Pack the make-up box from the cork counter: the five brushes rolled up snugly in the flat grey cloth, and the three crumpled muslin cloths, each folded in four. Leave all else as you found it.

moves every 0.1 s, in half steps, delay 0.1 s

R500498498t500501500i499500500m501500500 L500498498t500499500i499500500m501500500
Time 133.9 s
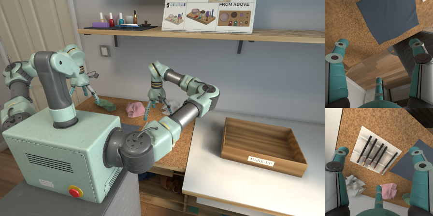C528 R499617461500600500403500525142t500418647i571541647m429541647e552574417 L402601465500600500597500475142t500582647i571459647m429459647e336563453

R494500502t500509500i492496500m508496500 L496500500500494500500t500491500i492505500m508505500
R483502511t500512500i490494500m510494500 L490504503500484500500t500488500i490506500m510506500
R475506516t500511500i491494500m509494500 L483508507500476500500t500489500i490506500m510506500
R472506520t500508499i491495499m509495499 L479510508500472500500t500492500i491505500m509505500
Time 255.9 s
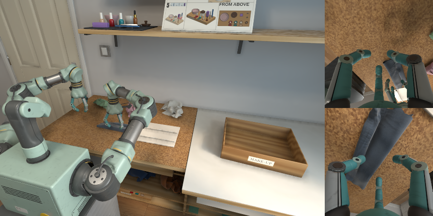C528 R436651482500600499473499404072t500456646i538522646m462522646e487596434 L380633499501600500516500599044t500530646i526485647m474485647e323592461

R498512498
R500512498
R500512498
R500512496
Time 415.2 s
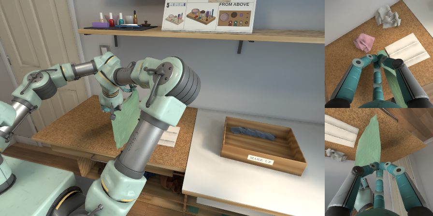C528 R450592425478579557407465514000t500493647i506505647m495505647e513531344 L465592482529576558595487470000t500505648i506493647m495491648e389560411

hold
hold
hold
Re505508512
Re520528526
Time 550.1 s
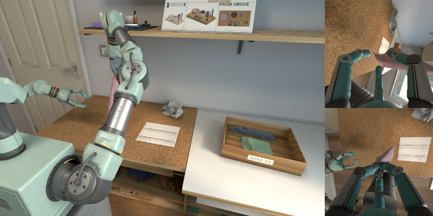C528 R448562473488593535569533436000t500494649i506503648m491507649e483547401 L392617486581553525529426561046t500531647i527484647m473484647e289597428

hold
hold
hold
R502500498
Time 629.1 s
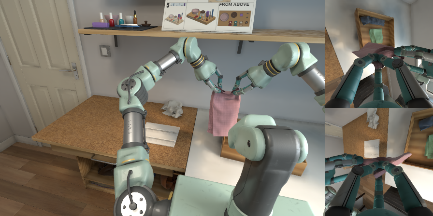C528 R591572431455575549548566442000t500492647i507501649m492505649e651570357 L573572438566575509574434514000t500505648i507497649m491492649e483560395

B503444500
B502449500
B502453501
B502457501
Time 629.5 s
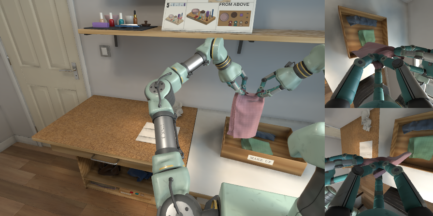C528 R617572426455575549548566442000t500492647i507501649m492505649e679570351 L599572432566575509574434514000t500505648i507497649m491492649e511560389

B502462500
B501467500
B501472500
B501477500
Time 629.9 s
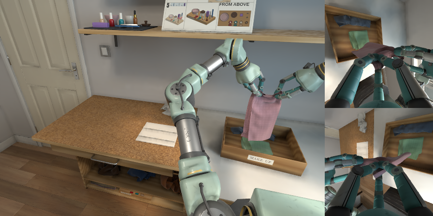C528 R631572423455575549548566442000t500492647i507501649m492505649e690570349 L612572429566575509574434514000t500505648i507497649m491492649e522560387

B501483500
B501489500
B500494500
hold
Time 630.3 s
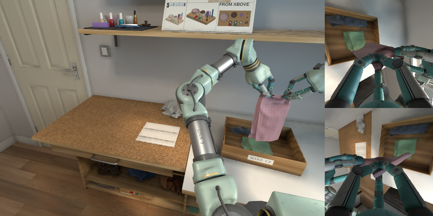C528 R638572421455575549548566442000t500492647i507501649m492505649e698570348 L620572428566575509574434514000t500505648i507497649m491492649e530560385

hold
hold
hold
hold
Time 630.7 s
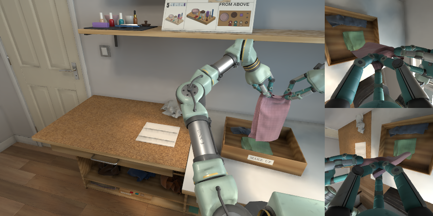C528 R638572421455575549548566442000t500492647i507501649m492505649e698570347 L619572428566575509573434514000t500505648i507497649m491492649e530560385

hold
hold
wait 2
R498508494498502502500 L500508498500502500500
R500518494494504504500 L500518498500506500500
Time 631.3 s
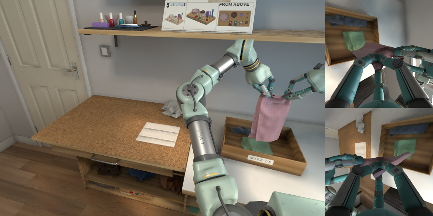C528 R638572421455575549548566442000t500492647i507501649m492505649e698570347 L620572428566575509573434514000t500505648i507497649m491492649e530560385

R501526492492506505500 L500526498500508500500
R500526494490506505500 L500528498500510500500
R501526492492504505500 L500528498500510500500
R499526492492504505500 L500526498500510500500
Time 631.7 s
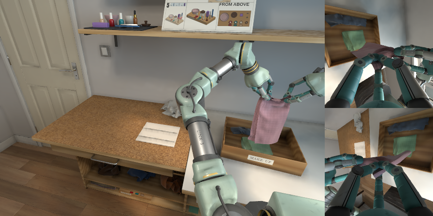C528 R638576420454576547544565438000t500492647i507501649m492505649e700573348 L620576428566575506574434512000t500505648i507497649m491492649e530563386

R501528492492504505500 L500528498500508500500
R501526492490506503500 L500528500500508500500
R501526492490506503500 L500528500500508500500
R499526492490506505500 L500528498500508500500
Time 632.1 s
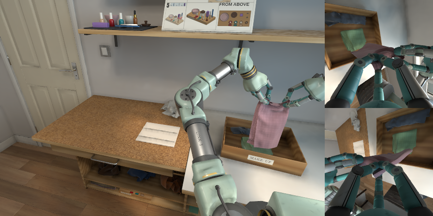C528 R639582419453577544540562433000t500492647i507501649m492505649e701577348 L620582428566575502575434507000t500505648i507497649m491492649e529567388

R501528492492506505500 L502526498500508500500
R501524492492504505500 L502524498500508500500
R500516494 L502516498500506500500
R500508496 L500508496
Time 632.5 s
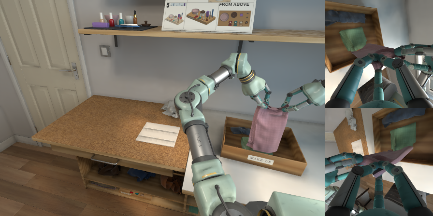C528 R639587418452578541536560428000t500492647i507501649m492505649e702580348 L620587428566575499575434504000t500505648i507497649m491492649e529570389

hold
hold
hold
hold
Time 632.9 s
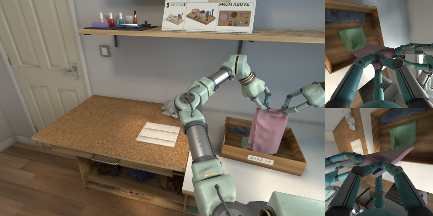C528 R639588418452578540536559428000t500492647i507501649m492505649e703580348 L620588428566575498575434503000t500505648i507497649m491492649e529570389

hold
R496506496500504500500 L498506498500504500500
R492514493498506502500 L496514500500508500500
R493520491498508502500 L496520500500510500500
R492520493498508502500 L498520502500510500500
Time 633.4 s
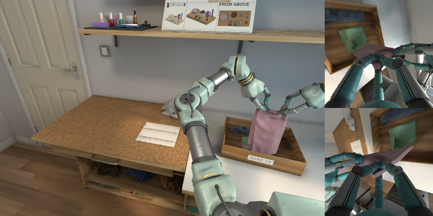C528 R638589418453578541534559427000t500492647i507501649m492505649e703581348 L620589428566575496575434501000t500505648i507497649m491492649e529571389

R494518496498510502500 L500520502500510500500
R496516498498508502500 L500516502500508500500
R500514500500506500500 L500514504
R504514504500502498500 L501512508502500502500
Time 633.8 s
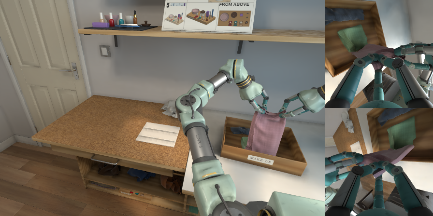C528 R637593418454578542530558424000t500492647i507501649m492505649e704584348 L620593429566575493575434497000t500505648i507497649m491492649e530573390

R507512513502498496500 L505512512
R508510521 L507510519500496500500
R510510527504498498500 L508512521500496500500
R510512529504498498500 L508512525500494500500
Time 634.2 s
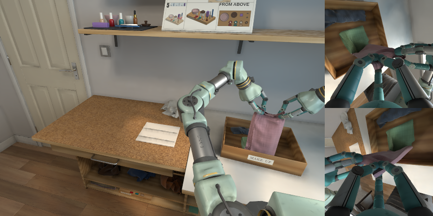C528 R638595420455578543531559425000t500492647i507501649m492505649e703585349 L621595432566575494575434497000t500505648i507497649m491492649e532574391

R512516531508496495500 L510516527502494500500
R514520533508496495500 L512520531504490498500
R517526539511496493500 L514526533504490498500
R519530544511496493500 L515528535506488498500
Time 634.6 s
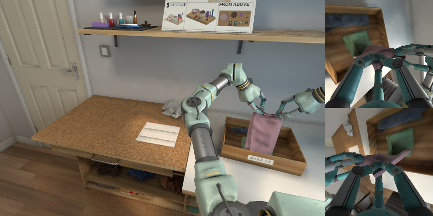C528 R641599428456578545534561429000t500492647i507501649m492505649e702587350 L623600438566575498575434500000t500505648i507497649m491492649e536577392

R519532546511494493500 L515530537506488498500
R519530546511494493500 L515530537506488496500
R517528543513496493500 L515530537506488496500
R517528541513498493500 L513528537506490496500
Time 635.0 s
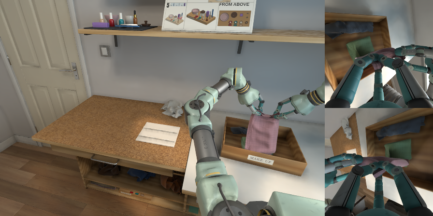C528 R645605436458576549539564434000t500492647i507501649m492505649e700591352 L626605445567574505574433503000t500505648i507497649m491492649e539580393

R517528541510498495500 L513526537506490498500
R517526541510498495500 L513526535508490499500
R517526541511498493500 L515526535508490499500
R515526541511498493500 L513526535508490499500
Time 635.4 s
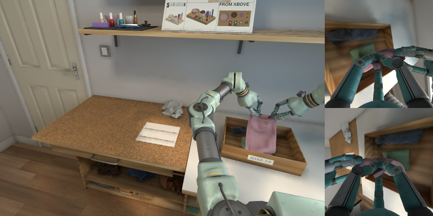C528 R647610443460575552542566438000t500492647i507501649m492505649e699593353 L629610452567573511573432505000t500505648i507497649m491492649e542583394

R515526539513496493500 L514528533508490497500
R513526535510498495500 L512526531508490497500
R510518523508498497500 L509518519
hold
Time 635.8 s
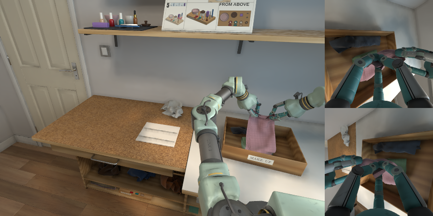C528 R650615450461573556546568443000t500492647i507501649m492505649e697596355 L631615458568571518572430506000t500505648i507497649m491492649e546586394

hold
L498496496
hold
hold
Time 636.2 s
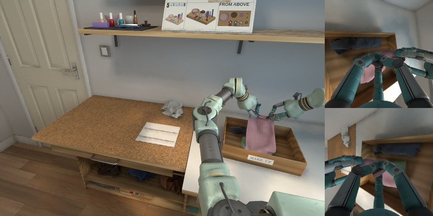C528 R650615451461572557546569444000t500492647i507501649m492505649e696597355 L631615459568571519571430506000t500505648i507497649m491492649e547587394

R505510512502500498500 L503510508502498500500
R510524527506500496500 L508524523504496500500
R513536535508500495500 L514536531504494500500
R515538537508500495500 L516538533504494498500
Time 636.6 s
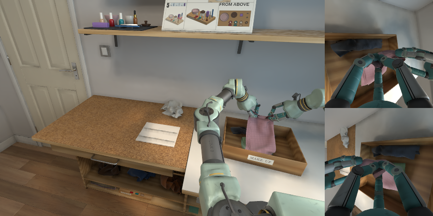C528 R652619455463571559547569446000t500492647i507501649m492505649e694599356 L633619463567571521571430506000t500505648i507497649m491492649e550589394

R514534529508500495500 L512536525506494498500
R508530521508500495500 L507532517506494498500
R503528508 L502528506
R500526500504502496500 L498524498504496500500
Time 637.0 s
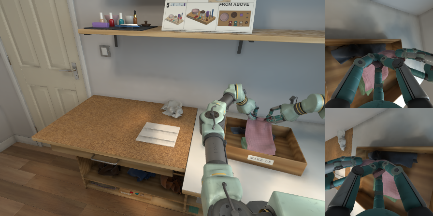C528 R654625460464570562550570449000t500492647i507501649m492505649e693603357 L635625467567570525571429507000t500505648i507497649m491492649e554593395

R499522492504502498500e500532500 L497522492
R497522490e502528498 L495522490
R495518488e502526496 L495520486502500498500
R495518486 L495518486
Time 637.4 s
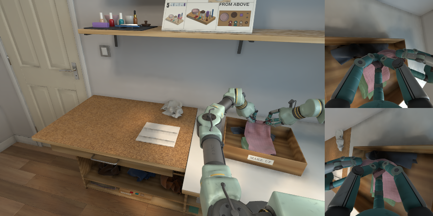C528 R654629459465569564550571450000t500492647i507501649m492505649e694606357 L634629467567570527571430507000t500505648i507497649m491492649e552595395

R493518481 L491516481500500500500
R492518477 L492518475
R490518471498498502500 L488518469496500500500
R489516465496498502500 L489516465496502500500
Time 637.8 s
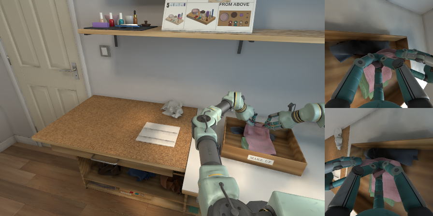C528 R653633457465569564550571450000t500492647i507501649m492505649e696610355 L633633464567569527571429506000t500505648i507497649m491492649e547597395

R487514463 L485514463
R487514463496498502500 L487514463496502502500
R487514465496498502500 L487514465496502502500
R488512467496498504500 L486514467494502502500
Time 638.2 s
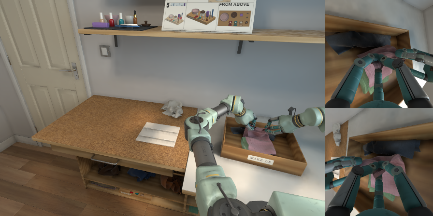C528 R650636451464570562549570449000t500492647i507501649m492505649e699612352 L631636458567570524571430507000t500505648i507497649m491492649e540599395

R490512469494498504500 L488512469494502502500
R490512471494498504500 L488512469494502502500
R490510471494498502500 L488510471494502502500
R490510471494498502500 L490510471494502502500
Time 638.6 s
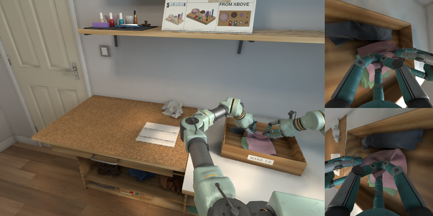C528 R648639445462572559549569447000t500492647i507501649m492505649e702614350 L629639452567572521572431509000t500505648i507497649m491492649e535600395

R490508471494496504500 L490508471494502502500
R492508475 L490506473494502502500
R493504481 L493504481
R497500490 L497500490498502500500
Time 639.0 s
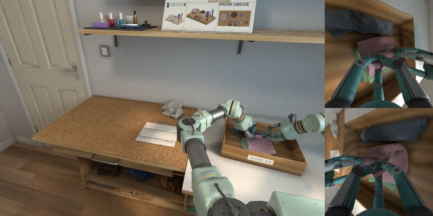C528 R647641441460572556548569446000t500492647i507501649m492505649e704615349 L628641448566573518572432511000t500505648i507497649m491492649e532601395

hold
hold
hold
hold
R499502488496500500500 L499502488498500502500
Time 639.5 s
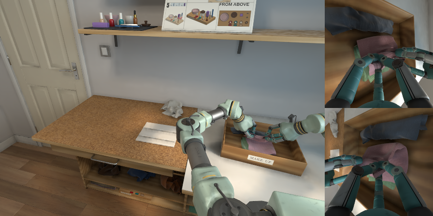C528 R647641441460573556548569446000t500492647i507501649m492505649e704616348 L627641448566573517572432511000t500505648i507497649m491492649e532601395

R499508480494498502500 L499506480496502504500
R500512474490498501500 L500510474494502506500
R502512474490498501500 L500512472492502505500
R500510476490498501500 L500512474492502505500
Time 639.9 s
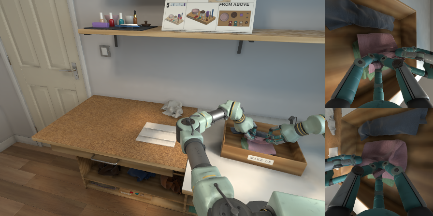C528 R647643438459575552548567443000t500492647i507501649m492505649e705616347 L627642445565575514574433512000t500505648i507497649m491492649e532601395

R500510476492498501500 L500512476492502505500
R500510478492496501500 L500510478494504506500
R499510480492496501500 L499510480494504504500
R499510482492498501500 L499510482494502502500
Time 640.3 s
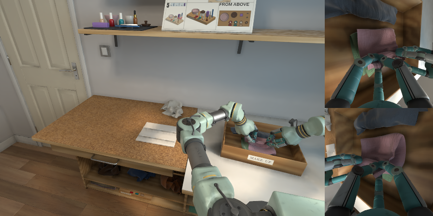C528 R647645434457577548549564441000t500492647i507501649m492505649e706616346 L628645441563577510576436514000t500505648i507497649m491492649e532601395

R499510482494498502500 L499510482492502501500
R499510484494498504500 L499510484492502501500
R499508484494498504500 L499508484492502501500
R499508486494498504500 L499508486494502502500
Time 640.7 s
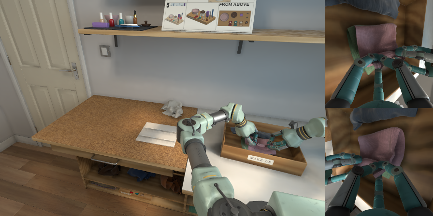C528 R647647431456578544549562439000t500492647i507501649m492505649e707617346 L628647438562578505577438516000t500505648i507497649m491492649e532602395

R499508488494498504500 L499508488494502502500
R499504492496498502500 L499504490496502502500
L498502494
hold
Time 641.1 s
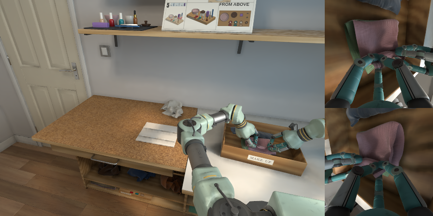C528 R647649430454579541548561437000t500492647i507501649m492505649e707618345 L627649437561579502578439517000t500505648i507497649m491492649e533603395

hold
R498498496m520488487
Rt500507495i488497491m513493491 L498496496t500494495i489505492m513509491
R498498494t500494498i502505496m499501496 L498496494t500508498i503498496m499502495
R498496494t500486499i511510498m489506497 L496496494t500517500i512492498m490496497
Rt500484501i513511500m488507499 L496496494t500516500i513490500m489495499
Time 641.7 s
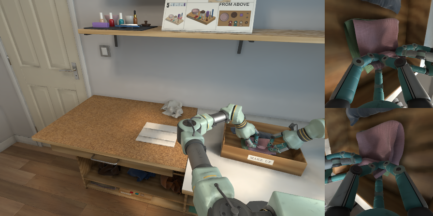C528 R647649429454579541548561437008t500487646i510504645m490506646e708618345 L627649436561579502578439517008t500512646i510495645m489493646e533603395

R498496496t500489501i512508501m489506500 Lt500512500
R496496496t500496501i506504501m495503501 L498496494t500504500i505497501
R496496494i502501500 L498496494
Rt500501500 L498496494
